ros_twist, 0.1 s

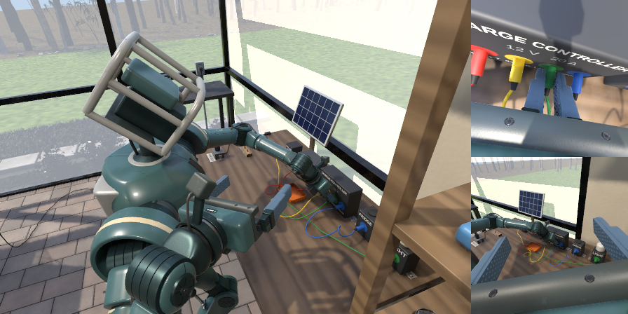R 272 -206 1284, 52 85 -7, 84 -50 18, 110. L 579 259 857, 59 6 -80, 33 -93 18, 13. Base. Camera 266 -578 1575, -4 85 -52, 100 1 -6

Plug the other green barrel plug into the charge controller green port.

right_twist: {linear: {x: 0.000, y: 0.000, z: 0.000}, angular: {x: 0.00, y: 0.00, z: 0.00}}
right_gripper: {position: 0.110}
left_twist: {linear: {x: -0.024, y: -0.015, z: -0.003}, angular: {x: 0.00, y: 0.08, z: -0.01}}
left_gripper: {position: 0.000}
cmd_vel: {linear: {x: 0.000, y: 0.000}, angular: {z: 0.00}}
